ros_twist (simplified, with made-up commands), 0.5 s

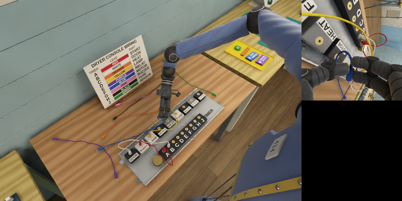R 553 -281 102, -27 77 -58, -36 48 80, 3, tips 0 -16 159, 15 8 160, -15 11 161. Base. Camera 307 243 1031, 31 -52 -80, -87 -49 -2

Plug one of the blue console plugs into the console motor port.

twist: {linear: {x: -0.024, y: 0.037, z: 0.041}, angular: {x: 0.00, y: 1.29, z: -0.68}}
gripper: {position: 0.000}
thumb: {thumb_x: 0.000, thumb_y: 0.000, thumb_z: 0.000}
index: {index_x: 0.000, index_y: 0.000, index_z: 0.000}
middle: {middle_x: 0.000, middle_y: 0.000, middle_z: 0.000}
cmd_vel: {linear: {x: 0.000, y: 0.000}, angular: {z: 0.000}}
